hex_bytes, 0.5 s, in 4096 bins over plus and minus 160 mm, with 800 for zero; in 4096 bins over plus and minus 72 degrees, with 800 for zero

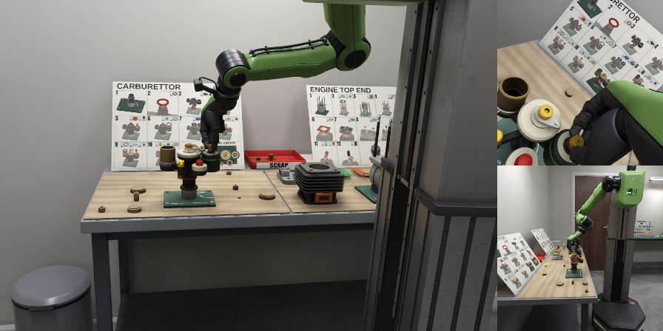R -85 266 1123, 1 100 -3, -38 3 92, 8, tips 13 35 124, 24 59 125, 6 56 123, -10 41 60. Base. Camera 414, 1 27 96, 100 -4 0

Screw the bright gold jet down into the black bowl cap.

7F77F68007FC845C52FFF81280B7F68008008008008008008008127D7800800800
